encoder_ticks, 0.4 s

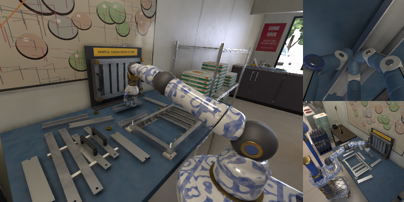R joints -5 71 -54 37 52 79 -21, 722 -117 906, 12 -2 -99, 99 -8 12, 0, tips 0 -9 146, 5 4 146, -5 4 146. Torso joints 502. Base. Camera 81 446 1301, 59 -71 -39, -75 -66 7
1993,2851,1429,2472,2641,2953,1814,0,0,-9,146,5,4,146,-5,4,146,502,0,0,2048

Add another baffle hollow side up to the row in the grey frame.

1991,2846,1429,2475,2639,2955,1814,11,0,9,136,-14,-8,130,14,-8,131,502,0,0,2048
